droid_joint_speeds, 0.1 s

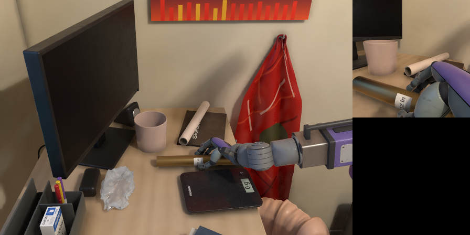R joints -89 79 51 114 49 -54, 190 676 24, 15 66 -73, 96 7 26, 38, tips 15 19 122, 21 72 123, 4 72 123, -12 72 120, -27 74 108. Torso joints 692. Camera -685 787 699, 86 -3 -51, -3 -100 0

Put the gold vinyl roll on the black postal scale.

[0.00, 0.00, 0.000, 0.00, 0.00, 0.00, 0.69, 0.000, 0.014, 0.000, 0.000, -0.021, 0.000, 0.000, -0.016, 0.000, 0.000, -0.021, 0.000, 0.000, 0.000, 0.000, 0.000]
